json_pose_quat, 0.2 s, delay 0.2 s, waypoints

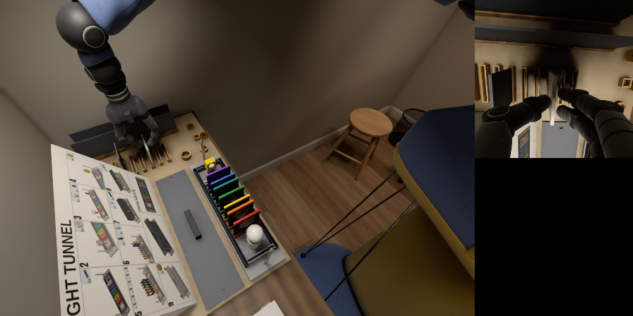R 792 -454 116, -4 -2 -100, -92 -38 5, 9, tips 0 -16 177, 15 15 178, -15 15 178. Base. Camera 549 94 663, -9 -62 -78, -99 13 1
{"arm": {"position": [0.792, -0.454, 0.116], "rotation": [0.019, 0.830, -0.557, -0.013], "gripper": 0.009, "thumb": [0.000, -0.016, 0.177], "index": [0.015, 0.015, 0.178], "middle": [-0.015, 0.015, 0.178]}, "base": [0.000, 0.000, 0.000]}

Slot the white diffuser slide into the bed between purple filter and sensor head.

{"arm": {"rotation": [0.021, 0.826, -0.563, -0.014], "gripper": 0.000, "thumb": [0.000, -0.011, 0.177], "index": [0.015, 0.010, 0.178], "middle": [-0.015, 0.010, 0.178]}, "base": [0.000, 0.000, 0.001]}
